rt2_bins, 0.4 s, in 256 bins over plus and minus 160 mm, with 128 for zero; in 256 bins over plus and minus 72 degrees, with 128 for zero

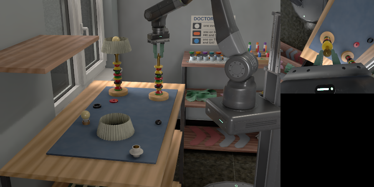R 321 -404 250, 0 0 -100, 97 23 0, 26. Base. Camera 839 1338 699, -22 -91 -34, -97 24 -2

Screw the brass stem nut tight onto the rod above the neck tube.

0 128 128 127 128 128 84 213 128 128 128
